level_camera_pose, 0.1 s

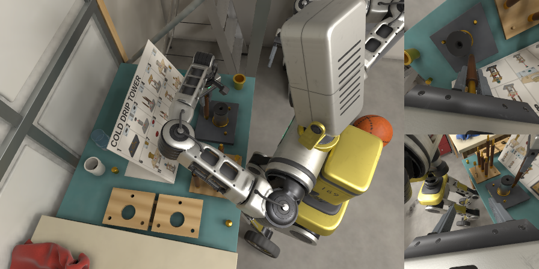R 255 712 628, -30 61 -73, -92 1 39, 76. L -23 806 557, 0 100 0, -78 0 -62, 21. Base. Camera 971, -4 89 45, 100 5 0
R564678407470561427408501539076 L494702389500600500422500438021 B500500500

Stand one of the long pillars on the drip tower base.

L494703389500600500422500438000
